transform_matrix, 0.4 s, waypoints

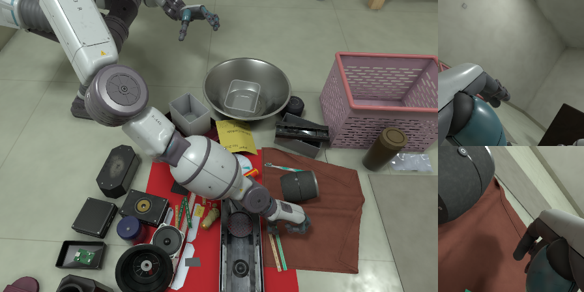R 849 -636 56, 13 -27 -95, 99 6 12, 38, tips 22 18 143, 22 98 145, 8 55 92. L 488 55 348, 13 -98 -17, -91 -5 -40, 119, tips 21 13 152, 30 -130 154, 6 -130 154. Camera 631 -953 992, -3 57 -82, 100 6 0
right matrix: -0.028 0.991 0.134 0.849 0.961 0.063 -0.269 -0.636 -0.275 0.121 -0.954 0.056; gripper: 0.038; thumb: 0.022 0.018 0.143; index: 0.022 0.098 0.145; middle: 0.008 0.055 0.092
left matrix: -0.385 -0.914 0.130 0.488 -0.203 -0.053 -0.978 0.055 0.900 -0.403 -0.165 0.348; gripper: 0.119; thumb: 0.021 0.013 0.152; index: 0.030 -0.130 0.154; middle: 0.006 -0.130 0.154

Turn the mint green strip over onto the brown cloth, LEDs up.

right matrix: -0.010 0.991 0.131 0.849 0.960 0.046 -0.276 -0.635 -0.279 0.123 -0.952 0.052; thumb: 0.022 0.018 0.144; index: 0.022 0.099 0.145; middle: 0.008 0.055 0.093
left matrix: -0.385 -0.914 0.130 0.488 -0.202 -0.054 -0.978 0.055 0.900 -0.403 -0.164 0.348
